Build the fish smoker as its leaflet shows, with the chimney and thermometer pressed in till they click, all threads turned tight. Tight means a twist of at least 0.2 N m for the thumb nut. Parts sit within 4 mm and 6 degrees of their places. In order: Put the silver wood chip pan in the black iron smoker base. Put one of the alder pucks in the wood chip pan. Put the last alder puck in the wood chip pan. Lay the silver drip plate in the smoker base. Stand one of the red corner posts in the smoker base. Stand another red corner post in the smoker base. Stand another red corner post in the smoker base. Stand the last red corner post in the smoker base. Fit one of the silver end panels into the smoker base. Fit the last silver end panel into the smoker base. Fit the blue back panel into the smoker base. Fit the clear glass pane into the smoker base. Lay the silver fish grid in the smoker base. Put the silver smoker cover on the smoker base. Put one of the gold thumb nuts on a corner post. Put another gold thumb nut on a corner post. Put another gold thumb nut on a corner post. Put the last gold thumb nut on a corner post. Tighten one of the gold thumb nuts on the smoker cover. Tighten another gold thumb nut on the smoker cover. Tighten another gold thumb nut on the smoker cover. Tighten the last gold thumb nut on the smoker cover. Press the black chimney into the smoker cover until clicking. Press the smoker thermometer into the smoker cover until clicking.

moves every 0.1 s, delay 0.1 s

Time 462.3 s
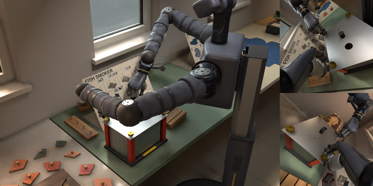C532 R497719588501600498440499420012t511536623i525567626m506560624r490543556l478541551e541636674 L456719552498600502445500417004t516457621i519434626m506444623r490457556l478458551e491659472

Lt502499500
L506500495t506499501i500506499m500502500
Li500506499m500502500
R502499498500500500500 L502499498500500500500t507497500i499506499m500503500
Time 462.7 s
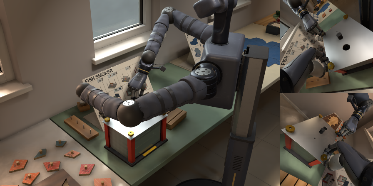C532 R497719588500600499440499420013t511536623i525566626m506560624r490543556l478542551e541636674 L458719550499600501443500418000t509456620i523443625m506444623r490457556l478458551e491659472

Lt507496499i499507498m500503499
Li499508498m500504499
L503500497500500500500t506495499
hold
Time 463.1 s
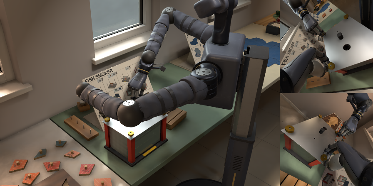C532 R497719588500600498439499421013t511535624i525566626m506559624r490543556l478542551e541636674 L458719551499600501443500418000t511457621i524444625m506446624r490457556l478458551e491659472

R501499499500500500500 L501499498t505494499m500504499
Li498508497
Lt505493498
L502500498m499505498
R501499499500500500500 L501499499500500500500
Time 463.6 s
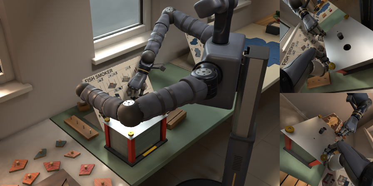C532 R497719588501600498439498421013t511535624i525566626m506559624r490543556l478542551e541637674 L457719551499600502443501418000t511457622i523444625m506446624r490457556l478458551e491659472

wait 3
Rt505509497i498491498 Li499507498m500504498
Rt502504499i499496499m500499499 Lt503498499i500503499m500500499r500501501l500501501
Rt500499500i500501500m500501500 Lt503509501i501493500m501491500r500502505l500501502
Rt500498500i500502500m500502500 Lt502518503i501488501m500485501r500501506l501503506
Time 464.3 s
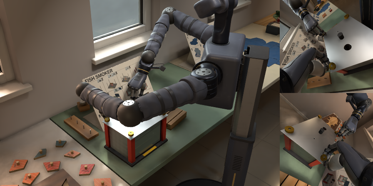C532 R497719588501600497439498421013t510535624i525567626m506559624r490543556l478542551e541637674 L457719551499600502443501418000t513457622i523445625m506446624r490457556l478458552e491659472

Rt500497500i500503500m500503500 Lt502520503i501487500m500485501r500502508l500502505
Rt501496500i500504500m500504500 Lt503520502i500489500l500501503
Rt502491500i500505499m500509500r500499504l500499503 Lt504514501l500500502
Rt503492501i499501500m500510501 Lt501504500r500500502
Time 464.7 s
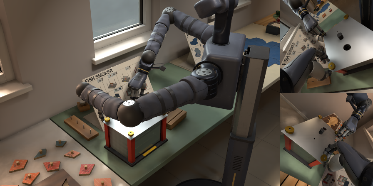C532 R497719588501600497439498421021t510531624i525571626m506563624r490543556l478541551e541637674 L458718551499600502443501418033t515478624i524431625m506430625r490460565l478461557e491659472

Rt503494501i499500500r500498507l501498506 Lt500498500l501500502
Rm500502501 Lt499496500
Rt502499500i499499500r500501503l500500503
Rr500500502l500500502 Ll500500501
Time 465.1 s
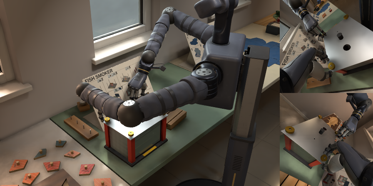C532 R497719588501600497439498421033t514523625i524571626m506571625r490541563l479539557e541637674 L458719551499600502443501418034t515478625i524429625m506430625r490460566l479461559e491659472

Rr500500502l500500502 Lt500499500
Rr500499502
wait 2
R501500499501500500500 L502501497
R502500498502499501500 L504502493499500500500
R502500498503499501500 L504502492499500499500
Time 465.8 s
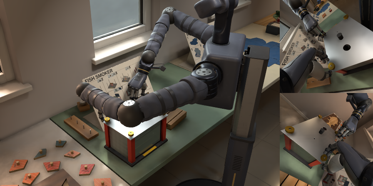C532 R497719588501600498439499421033t515523624i523571626m506571625r490541565l478539559e541637674 L458719550499600501443501418033t515477625i524429625m506430625r490460566l479461560e491659472

R502500498 L503501494499500499500
R501500498501500500500 L502500495
R501500499 L502500496
R501500500501500501500 L501501497
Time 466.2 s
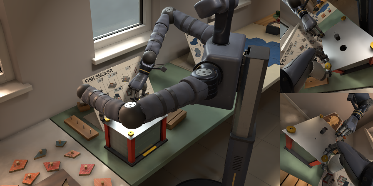C532 R498719587500600501440501420033t515523624i523571626m506571625r490541565l478539559e540636673 L459719547500600500443500418033t515477625i524429625m506430625r490460566l479461560e492659470

hold
R500500499500500500500 L500500499499500499500i500501500
hold
R500500500
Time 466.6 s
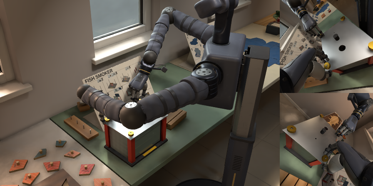C532 R498719587499600502440501420033t515523624i523571626m506571625r490541565l478539559e540636673 L460719547500600500443500418033t515477625i524429625m506430625r490460566l479461560e492659470

Rt500503500i500496500m500498500 Lt500497500i500502501m500502501
Rt500505500i500493500m500495500 Lt500494500i500504500m500504500
R500500500500501500500 L501501500500501501500i500505500m500505500
R500500500500502500500t500505500i500493499m500495500 L500501500t500495500i500506500m500505500
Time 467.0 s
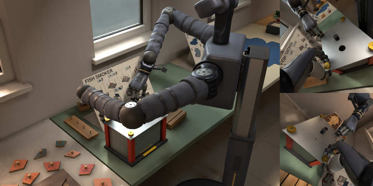C532 R498719587499600502440501420028t515525624i523567626m506569625r490541565l478539559e540636673 L460719547501600499443500418029t515475625i524431626m506431625r490460566l479461560e492659470

R500500500500502500500t500504500i500493499m500495500 L500501500500502500500t500495500i500505500m500505500
R500500500500502500500t500504500i500498499m500495500 Lt500495500i500506500m501500500
Rt500503499i500497499m500498499 L500501499500501500500t500500499i500506500
R500500501500501500500t502518494i498490497m500492496r500500499l501500499 L500501499500502500500i500506500m500499500
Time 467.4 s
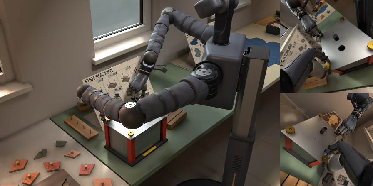C532 R498719587499600502437501422020t515529625i524563626m506564626r490541565l478539559e540637673 L460719547500600500441500419020t515471625i524438626m506435626r490460566l479461560e492659470

R500500501500502500500t504530487i497484494m500486493r500500497l501500497 Lt500493498i499503499m500504499
R500500500500502500500t503525490i498486495m500488494 L500501500499501500500t502478493i498508496m499510496r500500498l500500498
R500500500500502500500t503527489i498484494m499486494r500500497 L499501500499502500500t504466486i497514493m499516493r500500497
Rr500500497l500500498 L499501500500502500500t505462482i497518492m499518491l501500497
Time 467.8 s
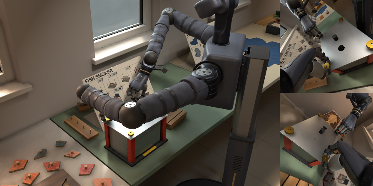C532 R498719587499600502436501423016t515532624i524562625m507564625r490541563l479539557e540638673 L460719546500600500440500420017t515469624i524440625m506435625r490460566l479461559e492659471

R500499500500501500500l500500498 Lt505463483m499518492r500500497
R500499500500502500500r500500497l500501498 L500500501500501500500t504464483r500500497l501499498
L500500501500502500500r500500497l500500498
R500500500500501500500r500501497l500501498 L500500501500502500500r500500497l500500498
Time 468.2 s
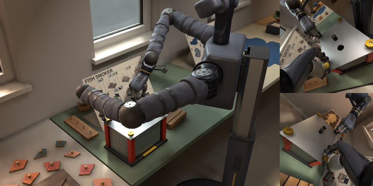C532 R498719587499600501434501425016t515532624i525561625m506564625r491540560l479540554e540638673 L460719546500600500438500422014t515467624i525441625m506435625r490460562l479460556e492660471

R500500500500502500500 L500500501500502500500
R500500500500507500500 L500500501500506500500r500500497l500499498
R500500501500512500500i497486495r499501498l500501498 L500500501500512500500
R500500501500515500500 L500500501500515500500
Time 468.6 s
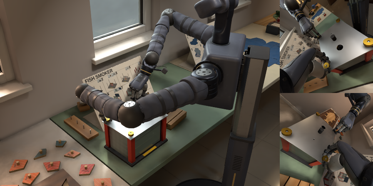C532 R498719586499600502430501429016t514532624i525561625m506564625r491541557l479541552e540639673 L460719546500600500433500425014t516467624i525441625m505435625r490460559l479460554e491660472

R500500501500517500500t505524491i497488496m500487495r499501499e496506497 L500500501500517500500r500499498l500499498
R500499501500517500500t507527489i496487495m500485494r500501499 L500500501500517500500
R499499501500517500500t508530487i496485494m500484493r500501500 L500500502500517500500e492498516
R499499501500517500500t510534484i496483493m499482491 L500500502500517500500t500466484i496515494m501518492r499498499
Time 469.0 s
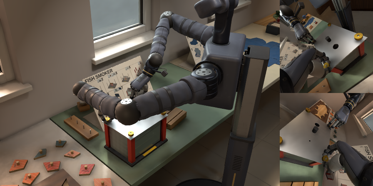C532 R498719586500600501415501447015t511532623i525560625m506564625r490542556l478542551e539643673 L460719546500600500418500443012t518466624i525442624m505436625r491459557l478459551e488660478

R499499501500517500500 L501500502500517500500
R499499502501517500500t513533484 L501500502499517500500t497467484
R499499502501517500500 L501500502499517500500
R499499502501518500500 L500500501500517500500t494467484
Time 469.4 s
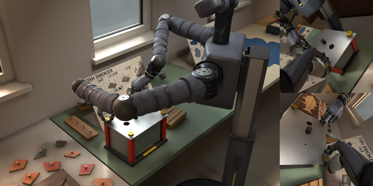C532 R498719586501600501405501470014t508533623i525559625m505564625r490543556l478542551e536646670 L460719546500600500406500466011t522465624i524442625m506437625r490457556l478458551e485660484

R499499502500518500500t516533484m500482491e491501487 L500500501500518500500e495497513
R499499502500518500500 L500500502500517500500t492468484
R499499503500517500500 L500500505500517500500
R499499503501516500500t518533484m499480490 L500500506500516500500t492472485i499507496m498518491
